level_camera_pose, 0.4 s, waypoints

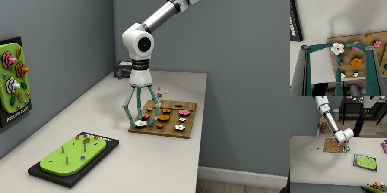R -17 451 948, 0 100 1, 78 -1 63, 55, tips 0 -34 200, 30 17 200, -29 17 199. Base. Camera 1260, 0 35 94, 100 1 0
R496613487500600501578499563055t500500500i500500500m500500500 B500500500

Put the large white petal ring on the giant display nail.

R496613487500600501578499563046t500506500i494496500m506496500
